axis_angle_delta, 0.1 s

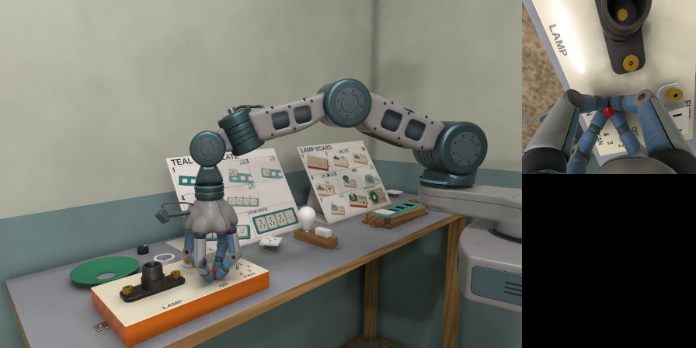R 589 356 56, 0 0 -100, 31 -95 0, 13, tips 0 -16 156, 16 0 156, 0 16 156, -16 0 156. Base. Camera 66 861 374, 60 -78 -15, -79 -61 -2

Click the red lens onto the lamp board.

position: 0.0 0.0 0.1; rotation: -0.24 0.95 0.20 0.1; gripper: 1.4; thumb: 0.0 -0.2 0.0; index: 0.2 0.0 0.0; middle: 0.0 0.2 0.0; ring: -0.2 0.0 0.0
base: 0.0 0.0 0.0
